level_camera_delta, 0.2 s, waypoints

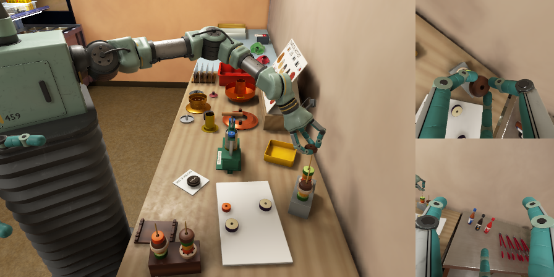R -301 259 276, 98 7 -19, -19 14 -97, 142, tips 0 -82 147, 71 41 147, -71 41 147. L 342 532 708, 55 79 -27, 71 -61 -35, 28, tips 0 16 142, 25 -8 145, -23 -7 144. Base. Camera 764, -1 57 82, 100 2 0

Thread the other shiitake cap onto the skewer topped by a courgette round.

R499500500 L508511499500500500486t500499499i483503494m516503494 B500500500
